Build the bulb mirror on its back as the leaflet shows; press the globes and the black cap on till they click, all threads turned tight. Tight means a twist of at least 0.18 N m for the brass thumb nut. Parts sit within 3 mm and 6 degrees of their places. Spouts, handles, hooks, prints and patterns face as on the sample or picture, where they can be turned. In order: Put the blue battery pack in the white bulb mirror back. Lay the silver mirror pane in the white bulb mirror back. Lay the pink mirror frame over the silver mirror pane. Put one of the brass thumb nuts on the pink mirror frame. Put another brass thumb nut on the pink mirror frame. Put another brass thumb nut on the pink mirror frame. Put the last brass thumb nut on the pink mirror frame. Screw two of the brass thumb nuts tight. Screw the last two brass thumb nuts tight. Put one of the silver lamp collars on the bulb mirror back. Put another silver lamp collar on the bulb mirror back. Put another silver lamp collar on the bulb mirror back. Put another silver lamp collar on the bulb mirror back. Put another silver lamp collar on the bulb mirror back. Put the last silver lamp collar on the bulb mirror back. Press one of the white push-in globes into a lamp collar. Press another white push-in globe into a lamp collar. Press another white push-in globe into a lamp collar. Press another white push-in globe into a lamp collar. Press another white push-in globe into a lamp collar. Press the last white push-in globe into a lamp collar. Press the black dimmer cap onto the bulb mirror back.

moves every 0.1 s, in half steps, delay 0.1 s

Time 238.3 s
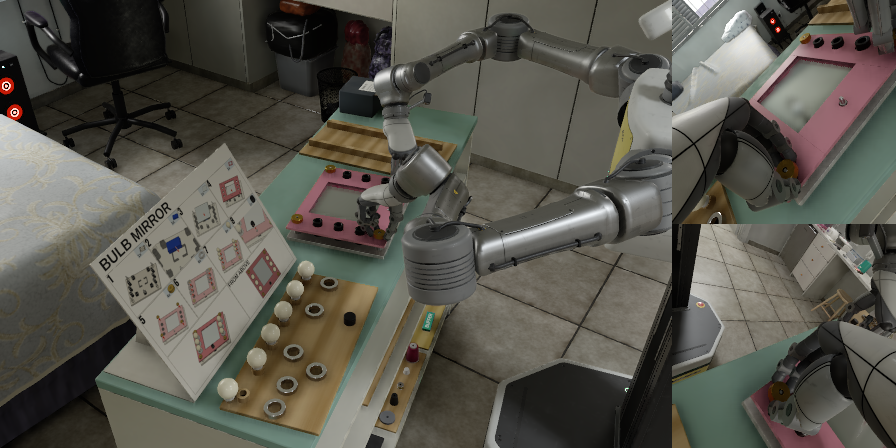C536 R542717595500600502512502401018t516533634i526568635m506567634r489544566e611652660 L524717541500600499578499437019t515468634i526434635m507431635r489456570e538654437

R504498502497596501500t501515496r500501497 L499498497503596499500t501485496i498509497m500508498r500500497
R504498500497588503500t500515496r500501497 L496496498501586498500t501485496i498509497r500500497e500416515
R505498498498580504500t500514495i499491497e532508517 L496496498501580498500t500485496r500500497
R503498497499574502500t500514495r500501498 L494496499500574500500t500485496r500499497
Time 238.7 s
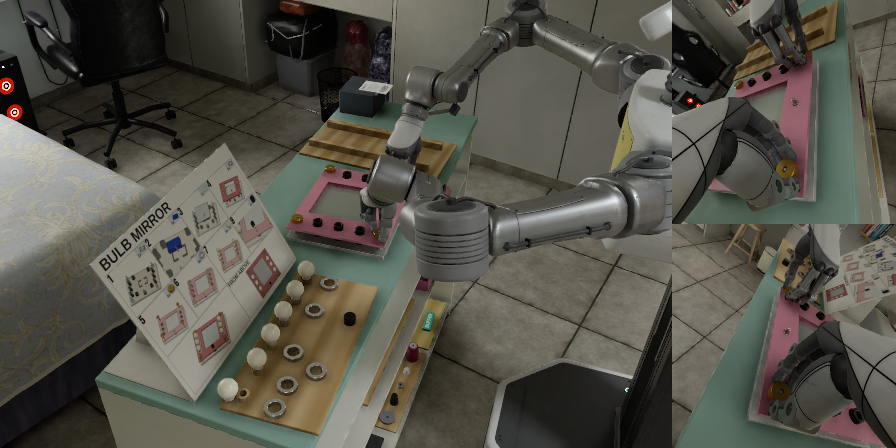C536 R543717596501600501439501421018t516534634i525568635m506567635r489545562e623644667 L524717541500600499512499401018t516467634i526435635m507432635r489456565e540640433

R503498497499580502500t500514495m500493497 L496496500500578500500t500485496r500499497e482528531
R504498495499592502500t500514496r499502499 L496496500500592500500t500485495r500499497
R502498496501606503500t499513496 L500498500501606498500t500484495
R502498496501612503500t499513496 L501496503501614498500t500485496r500499498
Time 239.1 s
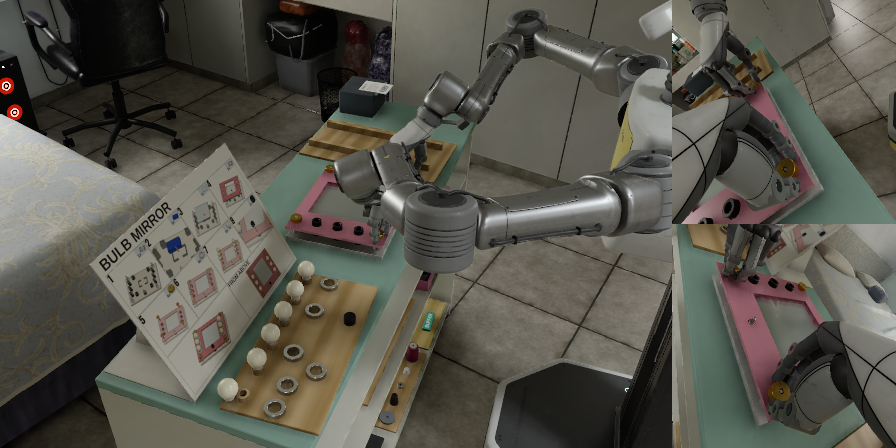C536 R543717595501600500404501471018t516534633i526569635m506568635r489546560e626653669 L523717541499600499453499412018t516467634i526434635m507432635r489455562e537641440

R501496498501616503500t499514496 L501496503499616497500t500485496e470540605
R501496498502616501500t499514496 L503496503499618497500t500485496m500507497r500498499
R501496498502602501500t499514496e416526434 L502496505498604499500t500485495e482516608
R501496498504562502500t499515496 L502496505498562499500t500484495
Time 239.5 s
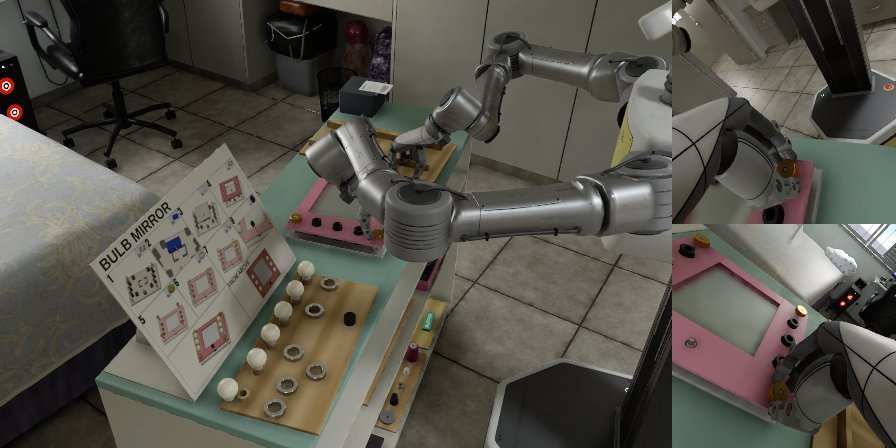C536 R543717595500600499413501549018t516533634i526568635m506567634r488547560e614664661 L523717541500600501403500475018t516468634i526435635m507433635r489453560e532650457

Rt499515495 Lt500485495
Rt499515495 L505496504500504500500t499485496
Rt499515495 Lt499485496
Rt499515496 Lt499485495
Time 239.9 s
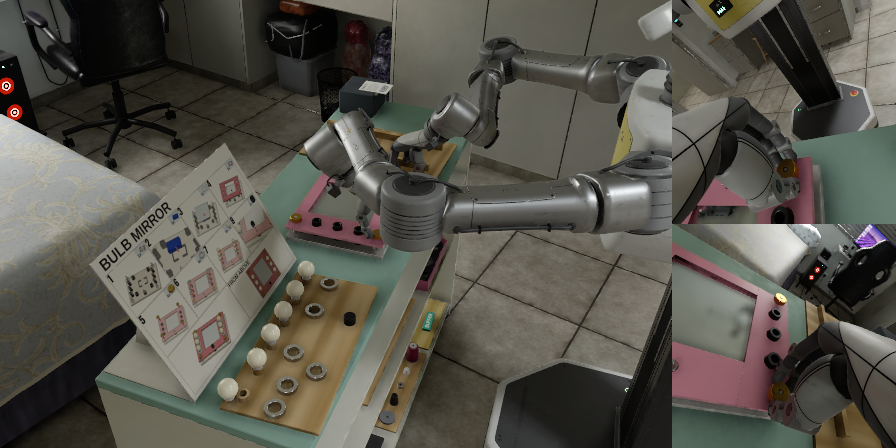C536 R543717595500600500423500564018t516533634i526567635m506567634r488547560e608666656 L523717541500600500400500492018t516468634i526435635m507433635r489453560e531650465

R503496499500500500500t499515496 L502498501t499484495
Rt499515496 Lt499484495
Rt499515495 Lt499485496
Rt499515495 Lt499485496
Rt499515495 L503498499t499485496
Rt499515496 Lt499485496
Rt498515495m501494498 Lt499485495
Rt498515495 Lt499485495
Rt498513496i498493498m500495498 Lt499487497i499507498m500506498
R502496501500498500500t499505499i499497499m499498499 L503496503500498500500t499495499i499503499m500503499
R501496498500492500500t500499500i500501500m499500500 L505496504500492500500t500501500i500499500m500499500
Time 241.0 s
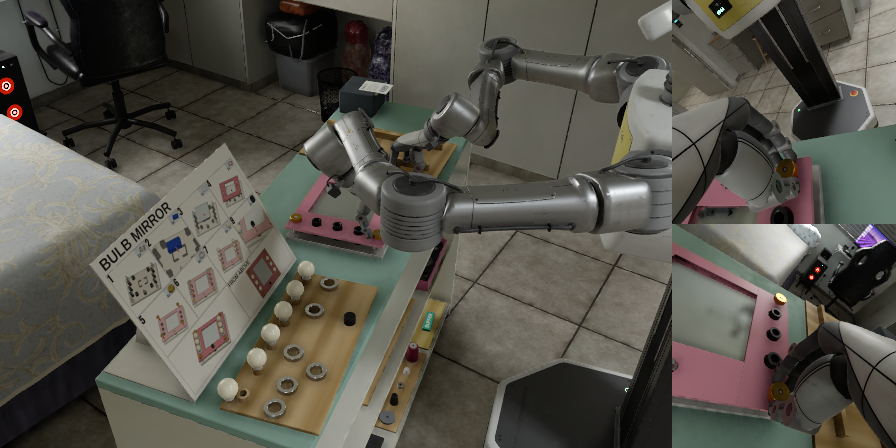C536 R543717595500600500423500564018t516533634i526568635m507567635r488547560e607666656 L523717540500600500400500492018t516468634i526435635m507432635r489453560e531650465

R501496498500462500500 L505496504499462502500
R502498501500426500500i500501500m500501500 L503496503499426502500i500499500m500499500e509494441
R504498502500402500500t500500499i500501500 L504496502500404500500t500500499m500499500
R504498502500396500500t500499500i500503500m500502500e575466553 L503498497502396501500t500501500i500498500m500497500e521478411
